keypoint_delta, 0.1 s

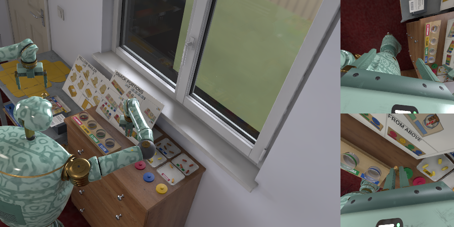R -24 1351 1338, 1 100 -1, 100 0 3, 12. L -516 1073 1322, 0 100 0, 95 0 32, 110. Base. Camera 2404, 10 65 75, 99 -16 0

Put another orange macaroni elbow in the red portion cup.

R440501536503500498493501507 L500500500 B500500500
